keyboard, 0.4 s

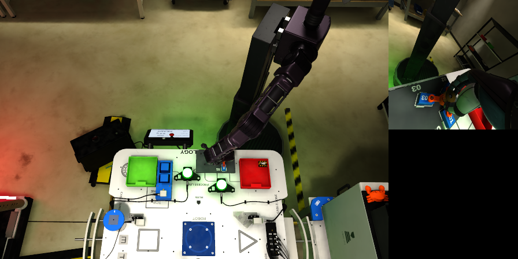R 162 1461 583, 0 100 0, 87 0 50, 21, tips 12 22 104, 20 57 105, 5 54 105, -9 35 48, -18 34 43. Base. Camera 1523, 0 89 46, 100 0 0

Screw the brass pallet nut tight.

> e47 x15 thumb 0 -1 0 ring 0 1 -1
